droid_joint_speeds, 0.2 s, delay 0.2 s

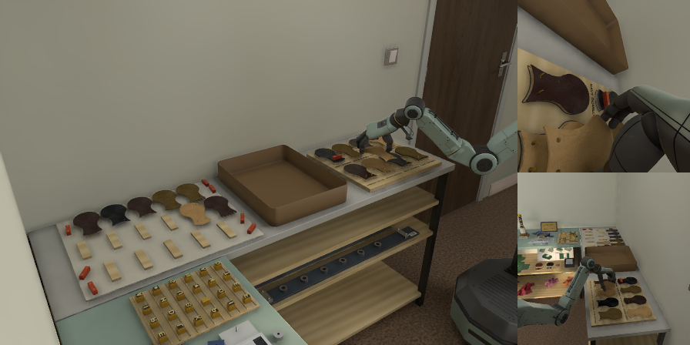R joints 43 37 95 -21 -93 -16, 520 -521 92, -30 -31 -90, 72 -69 0, 86, tips 19 3 148, 31 108 150, 8 108 150, -13 48 78. Torso joints 513. Base. Camera 1866 676 879, -48 -75 -45, -84 54 -2

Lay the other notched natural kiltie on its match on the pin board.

[0.00, -0.05, -0.02, 0.00, 0.07, 0.03, 0.28, 0.000, 0.000, 0.000, 0.000, 0.000, 0.000, 0.000, 0.000, 0.000, 0.000, 0.000, 0.000, 0.000, 0.000, 0.000, 0.00]
